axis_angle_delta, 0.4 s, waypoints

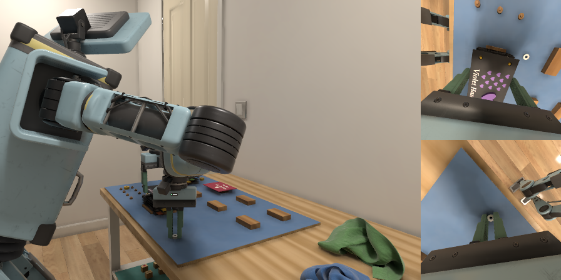R 299 -252 22, -6 -10 -99, -86 51 0, 13. L 357 3 78, 0 1 -100, 100 -1 0, 87. Base. Camera -22 -947 358, 52 85 -11, 85 -52 1

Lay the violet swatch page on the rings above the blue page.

right position: 0.0 0.0 0.0; gripper: 0.0
left position: 0.0 0.0 -1.1; gripper: 7.9
